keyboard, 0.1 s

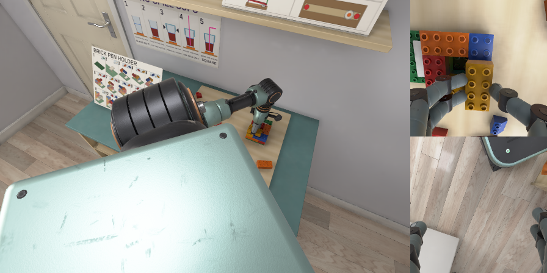R 295 844 -321, 0 100 0, 2 0 100, 126, tips 0 -75 146, 12 74 147, -12 74 147. L 229 704 524, 1 100 2, -44 3 -90, 25, tips 0 21 144, 12 -21 146, -12 -21 146. Base. Head 71 55. Camera 1588, 0 82 57, 100 0 0

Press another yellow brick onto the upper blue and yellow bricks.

L> f4 x15
